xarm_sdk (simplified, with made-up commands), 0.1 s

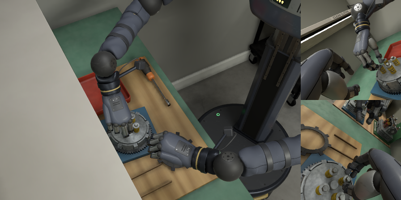R 589 -231 115, 0 -1 -100, 50 86 -1, 17, tips 15 31 124, 23 63 125, 6 63 126, -10 40 66, -21 40 59. L 611 -91 181, 15 -60 -79, -19 76 -62, 13, tips 15 -27 124, 15 -66 125, 7 -43 74, -10 -40 66, -21 -39 60. Base. Camera 999 203 1117, -44 -36 -82, -63 78 0
right.set_servo_cartesian([589.0, -231.2, 114.7, -179.5, 0.1, 149.7])
right.set_gripper_position(148)
right.move_thumb(15.2, 31.2, 124.1)
right.move_index(23.3, 62.7, 125.4)
right.move_middle(6.4, 63.2, 125.8)
right.move_ring(-9.9, 40.1, 65.8)
right.move_little(-21.3, 39.5, 58.7)
left.set_servo_cartesian([611.5, -91.4, 181.3, -142.0, -0.1, -166.1])
left.set_gripper_position(111)
left.move_thumb(14.7, -27.2, 124.0)
left.move_index(15.2, -66.2, 125.0)
left.move_middle(6.6, -43.4, 74.0)
left.move_ring(-9.6, -40.5, 66.1)
left.move_little(-21.4, -38.9, 59.7)
base.move(0.0, 0.0, 0.0)

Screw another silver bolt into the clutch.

right.set_servo_cartesian([589.7, -229.7, 115.3, -179.8, 0.0, 177.9])
right.set_gripper_position(149)
right.move_thumb(15.4, 31.1, 124.1)
right.move_index(23.3, 62.0, 125.4)
right.move_middle(6.4, 62.3, 125.3)
right.move_ring(-9.9, 40.1, 65.9)
right.move_little(-21.5, 39.5, 58.4)
left.set_servo_cartesian([611.6, -90.9, 180.9, -142.0, -0.1, -166.1])
left.set_gripper_position(112)
left.move_thumb(14.9, -27.2, 124.0)
left.move_index(15.1, -66.4, 125.0)
left.move_middle(6.5, -43.3, 73.6)
left.move_ring(-9.6, -40.3, 65.8)
left.move_little(-21.2, -39.0, 59.8)
